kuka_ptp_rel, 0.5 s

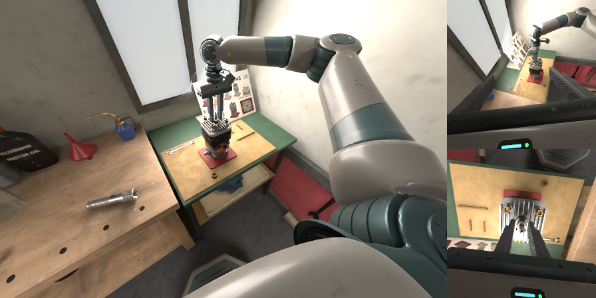R joints 104 39 -99 94 -79 89 -133, 642 -230 254, 0 0 -100, -12 99 0, 29. L joints 99 53 -32 113 -69 89 18, 488 203 650, 47 -71 -53, -84 -55 -1, 128. Torso joints 719. Base. Head -24 47. Camera 128 -32 644, 62 -28 -73, -41 -91 0

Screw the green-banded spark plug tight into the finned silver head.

R: PTP_REL {A1 0.08, A2 -0.10, A3 -0.11, A4 0.07, A5 0.12, A6 -0.05, A7 2.06}
R: GRIP(12.4)
